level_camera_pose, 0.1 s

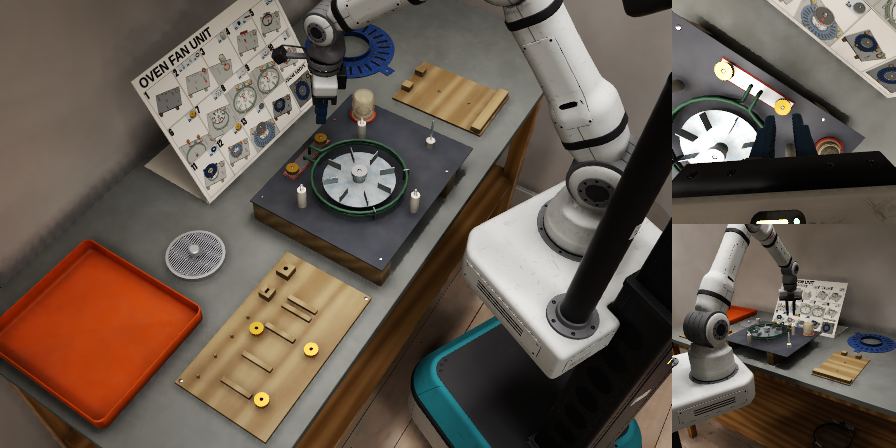R -31 1021 1086, -7 100 -1, -8 0 100, 20. Base. Camera 1170, 0 79 61, 100 0 0
R492755521493600499492500600020 B500500500

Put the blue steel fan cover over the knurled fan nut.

R495759536495600500492500600020
